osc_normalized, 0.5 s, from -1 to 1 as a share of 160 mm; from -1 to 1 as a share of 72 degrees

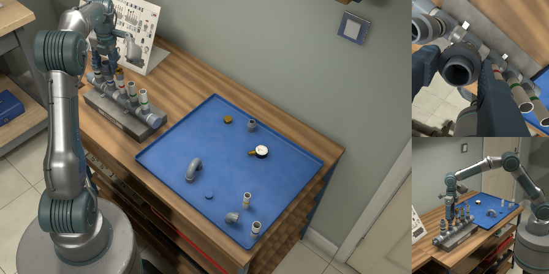R 509 379 207, 0 0 -100, 35 -94 0, 55. Base. Camera -138 -607 1209, 48 40 -78, 65 -76 1

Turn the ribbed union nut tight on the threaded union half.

[-0.082, -0.004, -0.006, 0.001, 0.001, -0.383, -0.21, 0.000, 0.000, 0.000]
